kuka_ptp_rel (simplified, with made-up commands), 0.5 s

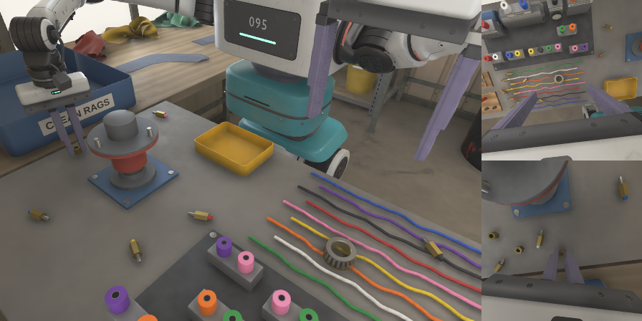R joints 106 44 -109 90 -79 82 -31, 506 -252 874, -1 0 -100, 96 -26 -1, 16. L joints 143 60 -110 97 120 -113 39, 380 340 1118, 0 0 -100, 0 -100 0, 128. Torso joints 290. Base. Camera 740 432 1326, -62 -49 -62, -63 77 2

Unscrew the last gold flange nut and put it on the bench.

R: PTP_REL {A1 -1.00, A2 -0.09, A3 -0.29, A4 -0.03, A5 -0.71, A6 -0.97, A7 0.16}
R: GRIP(30.0)
